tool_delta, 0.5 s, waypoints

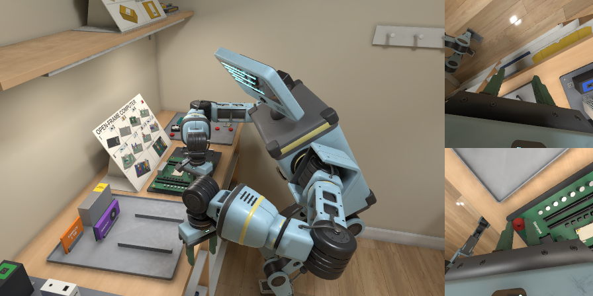R -84 740 977, 0 100 0, -85 0 53, 24. L -44 674 590, 0 100 0, -82 -1 -57, 58. Base. Camera 786, 1 50 87, 100 -2 0

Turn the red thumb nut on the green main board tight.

R500500500500499630476 L500500500 B500500500
